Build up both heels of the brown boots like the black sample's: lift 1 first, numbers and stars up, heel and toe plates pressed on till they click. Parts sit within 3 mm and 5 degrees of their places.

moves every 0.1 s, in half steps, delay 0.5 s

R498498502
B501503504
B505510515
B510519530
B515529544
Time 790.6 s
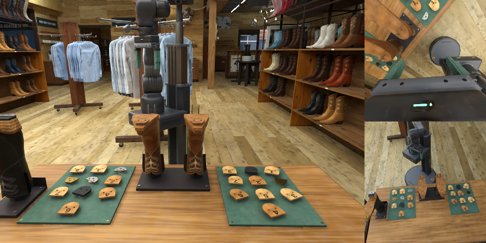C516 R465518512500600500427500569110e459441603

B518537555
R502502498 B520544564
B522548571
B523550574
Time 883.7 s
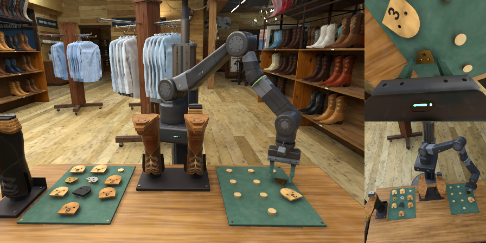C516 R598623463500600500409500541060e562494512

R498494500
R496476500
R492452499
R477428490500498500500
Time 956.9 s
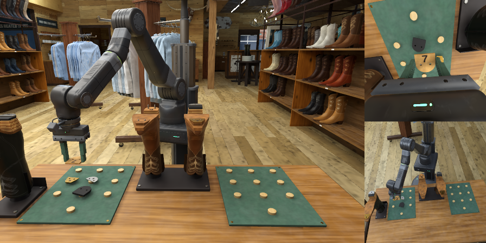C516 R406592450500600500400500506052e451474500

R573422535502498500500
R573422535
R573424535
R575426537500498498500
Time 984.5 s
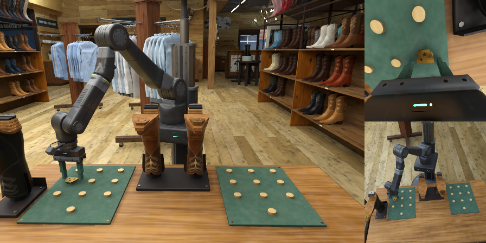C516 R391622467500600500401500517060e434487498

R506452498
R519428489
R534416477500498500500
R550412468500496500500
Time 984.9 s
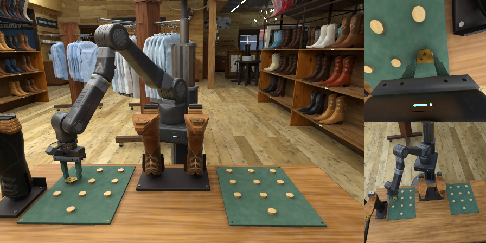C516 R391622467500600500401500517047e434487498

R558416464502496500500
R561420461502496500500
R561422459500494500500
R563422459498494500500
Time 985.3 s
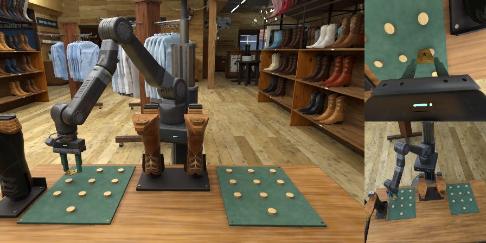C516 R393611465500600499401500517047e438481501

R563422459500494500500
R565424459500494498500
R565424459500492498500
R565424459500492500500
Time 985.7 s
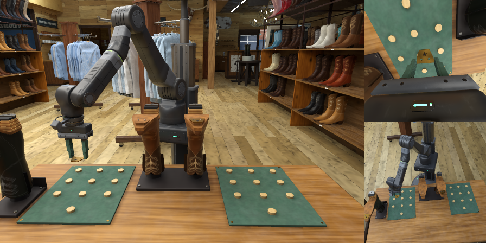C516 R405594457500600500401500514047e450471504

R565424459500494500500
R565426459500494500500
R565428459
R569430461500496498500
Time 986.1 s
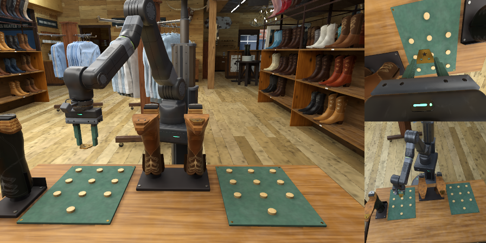C516 R419577448500600500400500509047e461463508

R573434463
R572444469500498500500
R566456475
R553472484
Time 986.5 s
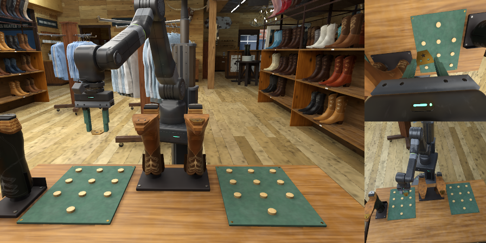C516 R433561439499600500400499504046e470459511

R539484491
R520492497
R506496502
hold
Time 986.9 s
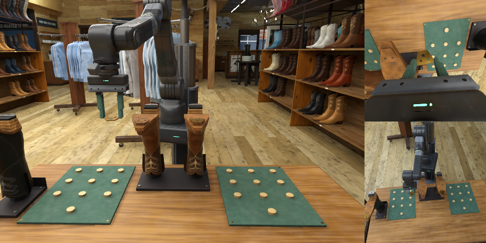C516 R448549432499600500400499502046e477457513

hold
hold
hold
hold
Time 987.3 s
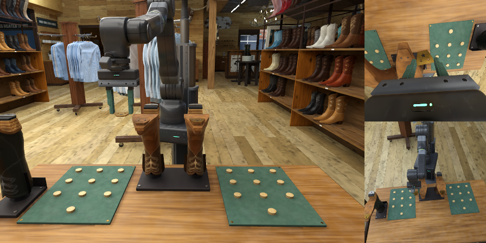C516 R455545429500600500400500502046e481456513

R498500502
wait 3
R518492503498502500500
R540486501498506500500
R558486500498514500500
R564492497496520500500
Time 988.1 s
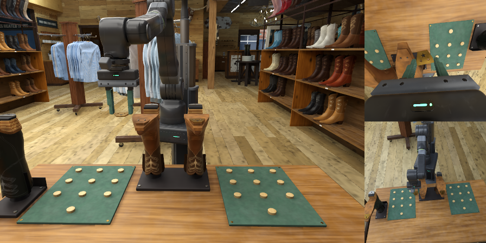C516 R455546430500600500400500502046e481456513

R552510498496518498500
R534526500498510498500
R514532501
R504524502
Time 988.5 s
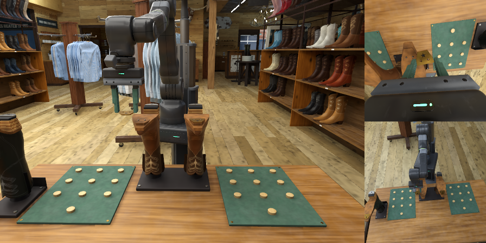C516 R460544430499600499400500505046e483455514

R500512504
hold
hold
R498500502500500500511
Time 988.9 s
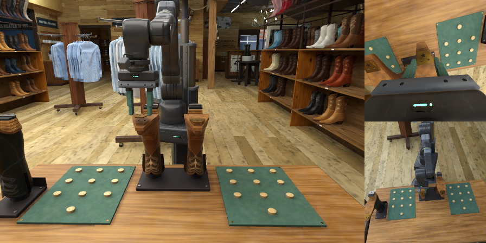C516 R470548429500600498401500516046e487454515

hold
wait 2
R500500502
hold
R500492502
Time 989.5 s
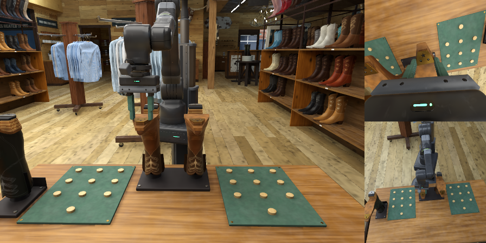C516 R470550429500600497401500516046e487455514

R500484502
R500482498502492500460
R499490492504476500460
R499498490504474500460
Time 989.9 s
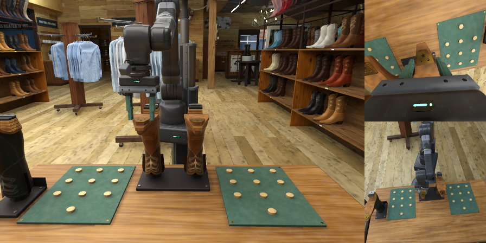C516 R470550429500600497401500516057e487455514

hold
R500504502500496500462
R500516502
R500526502
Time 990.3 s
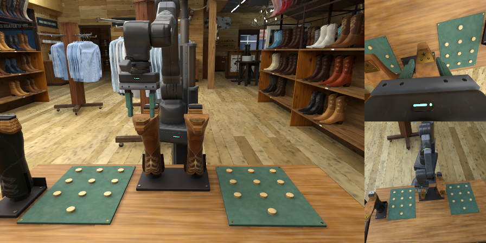C516 R470548428500600498401500511057e487455514

R500528502
R500530502
R500500500500500500510
hold
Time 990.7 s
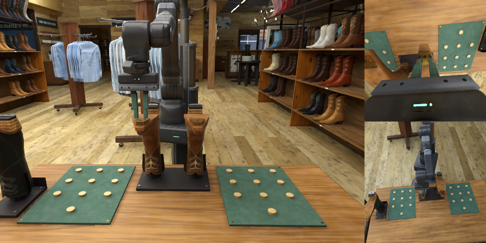C516 R470549427500600500400500502017e487456512

hold
hold
hold
R501478508498500500540
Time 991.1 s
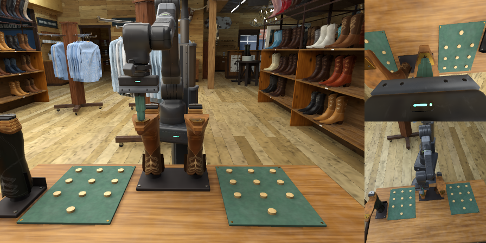C516 R470550427500600499400500502000e487457511

R505456516500500500540
R513438535500500500539
R522432553
R529434568
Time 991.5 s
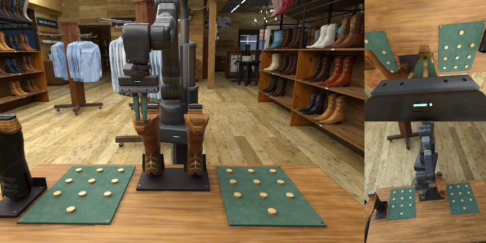C516 R470550427500600500400500502010e487457511

R531442574
R529452570
R527458564
R522468551
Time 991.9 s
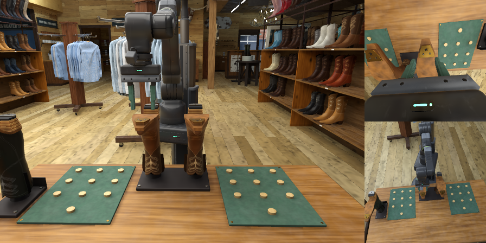C516 R472541431500600499400500502050e488454517

R515478537
R508488522
hold
hold
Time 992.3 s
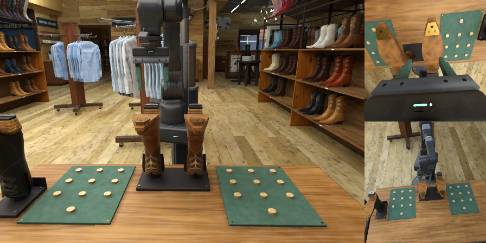C516 R479529446500600499400500502070e490446533

hold
hold
R491508481500500500460
R481516459500502500460
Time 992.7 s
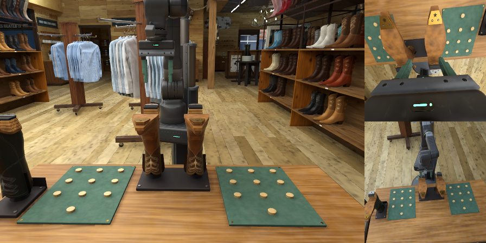C516 R481525453500600499400500502070e490443542

R471528438500502500460
R467536426500500500500
R464546422
R467552426500500500460
R474556444500500500470
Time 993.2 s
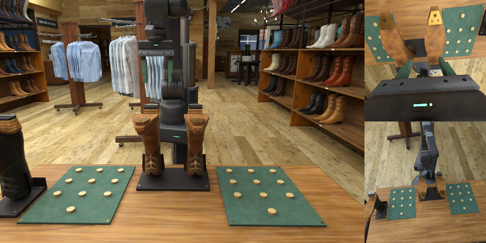C516 R481525451500600499400500502070e490444540

R483558463
R493550484
R498538498
R498520504
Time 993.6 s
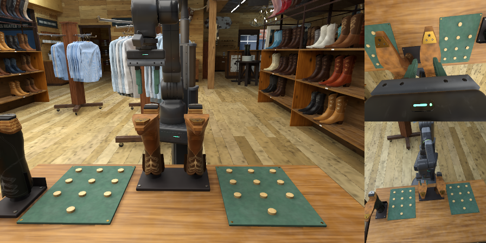C516 R474533436500600500400500502030e489450524

R498508502
R500506502
R500512502
R500516502
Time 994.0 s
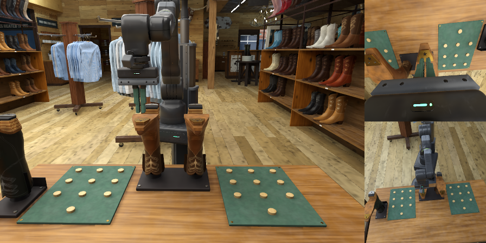C516 R470545427500600501400500502000e487456512

R500516502
R500524502
R500530502
hold
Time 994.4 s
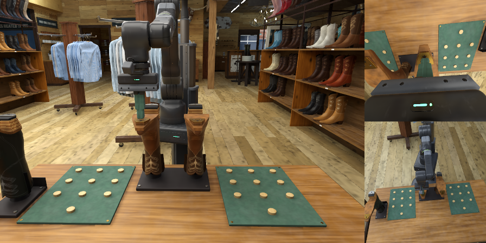C516 R470549427500600501400500502000e487457511

hold
R500506502502500500540
R502480506502500500540
R510446525500500500540
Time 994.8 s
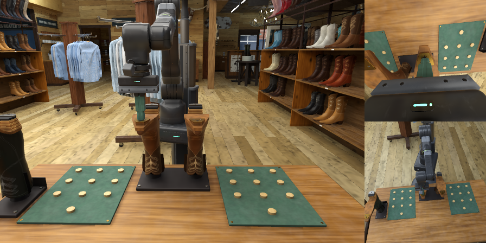C516 R470550427500600500400500502000e487457511

R520418549498500500540
R527420568498500500540
R532434576500500500540
R534446576502500500530
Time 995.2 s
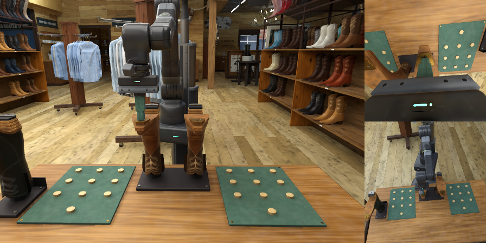C516 R470550427500600501400500502000e487457511

R531452572
R524464556
R515474541
R508488522
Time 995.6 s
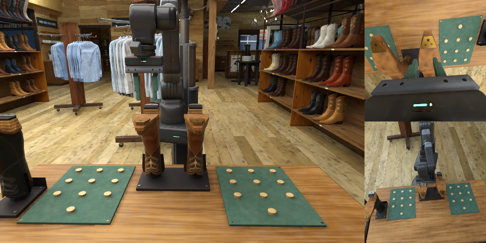C516 R475535437500600499400500502050e489450523

R503496510
hold
hold
hold
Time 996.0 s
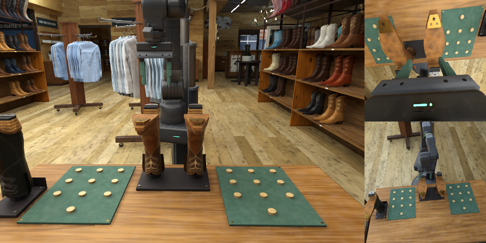C516 R480526451500600500400500502070e490444539

hold
hold
hold
hold
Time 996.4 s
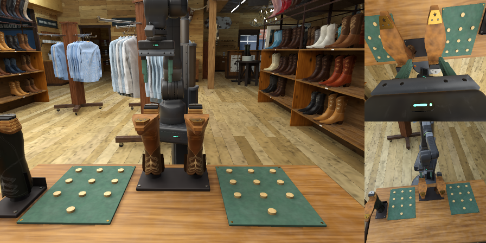C516 R481525453500600500400500502070e490443542

hold
hold
hold
hold
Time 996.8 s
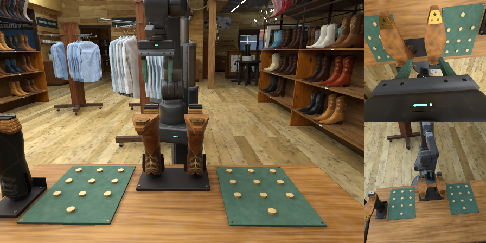C516 R481525452500600500400500502070e490443542

hold
hold
hold
hold
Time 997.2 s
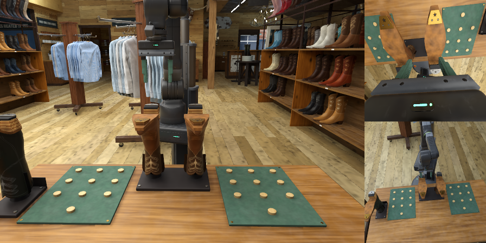C516 R481525452500600500400500502070e490443542

done
